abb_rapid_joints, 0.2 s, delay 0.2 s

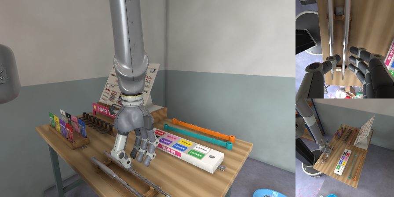R joints 27 46 -3 131 37 4 -42, 374 -184 70, 0 0 -100, 89 -46 -1, 24, tips 0 -25 176, 30 23 178, 0 23 178, -30 23 178. Torso joints 869. Base. Camera -41 -343 375, 93 26 -25, 26 -96 -1
MoveAbsJ [27.0,46.3,-3.3,131.0,37.3,4.4,-41.6], vmax, fine, tool0;
g_MoveTo 24.3;
Set_thumb [0.0,-24.8,175.9];
Set_index [30.3,22.7,178.0];
Set_middle [0.0,22.7,178.0];
Set_ring [-30.3,22.7,178.0];
Set_torso [868.9];
Set_base [0.0,0.0,0.0];

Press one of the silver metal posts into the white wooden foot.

MoveAbsJ [27.6,46.8,-2.7,130.9,37.5,3.6,-41.3], vmax, fine, tool0;
g_MoveTo 24.4;
Set_thumb [0.0,-24.8,176.6];
Set_index [30.3,22.9,178.5];
Set_middle [0.0,22.9,178.5];
Set_ring [-30.3,22.9,178.5];
